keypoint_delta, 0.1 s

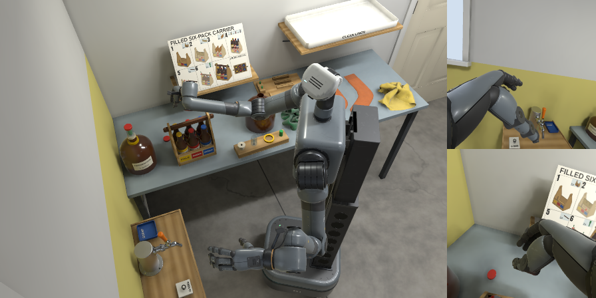R -331 1282 1377, -39 92 -2, -17 -5 98, 27, tips 17 25 123, 25 68 125, 6 69 124, -13 40 66. L -53 1108 501, -59 55 59, 81 34 48, 96, tips 17 13 122, 29 -106 123, 6 -107 125, -18 -107 121. Base. Camera 1565, -4 77 63, 100 6 0

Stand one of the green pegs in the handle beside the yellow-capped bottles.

R508498507503502495500501504t500499500i500500500m500501500r500500500 L500500500 B500500500
